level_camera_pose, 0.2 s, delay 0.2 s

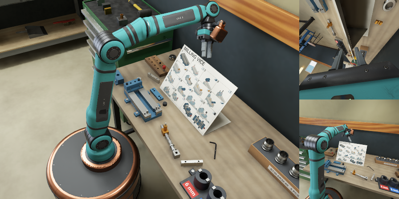R 298 729 1077, -4 73 -68, 77 46 44, 34. Camera 1842, 1 70 72, 100 -1 0
R575682519496573432577546544034

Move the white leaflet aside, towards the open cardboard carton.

R575684519496571430577547543034
